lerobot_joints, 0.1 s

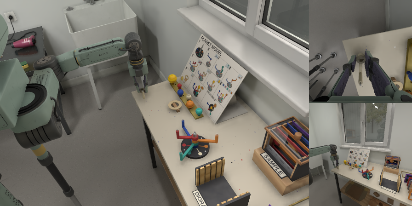R joints -99 85 86 100 -85 -95 92, 562 395 47, 1 0 -100, 100 -3 1, 23. Torso joints 526. Base. Camera 523 -578 801, 7 75 -66, 98 -19 -11
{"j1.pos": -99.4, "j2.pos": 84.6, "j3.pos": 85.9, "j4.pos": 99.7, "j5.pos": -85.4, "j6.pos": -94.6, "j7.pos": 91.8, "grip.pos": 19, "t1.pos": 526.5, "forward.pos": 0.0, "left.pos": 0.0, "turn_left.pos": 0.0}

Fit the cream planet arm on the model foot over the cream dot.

{"j1.pos": -97.0, "j2.pos": 87.5, "j3.pos": 83.6, "j4.pos": 103.2, "j5.pos": -89.1, "j6.pos": -96.5, "j7.pos": 84.8, "grip.pos": 13, "t1.pos": 515.2, "forward.pos": 0.0, "left.pos": -0.2, "turn_left.pos": 0.0}
